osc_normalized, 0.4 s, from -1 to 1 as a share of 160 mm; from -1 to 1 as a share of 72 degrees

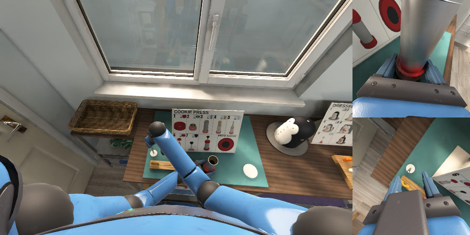R 458 162 188, 20 24 -95, 73 -68 -1, 56. L 390 -178 30, 40 -84 -37, -90 -43 0, 70. Base. Camera 103 6 932, 58 4 -81, 7 -100 0

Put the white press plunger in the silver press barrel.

[0.022, 0.125, -0.128, 0.006, -0.013, 0.096, -0.19, 0.000, 0.000, 0.000, 0.000, 0.000, 0.000, -0.28, 0.000, 0.000, 0.000]
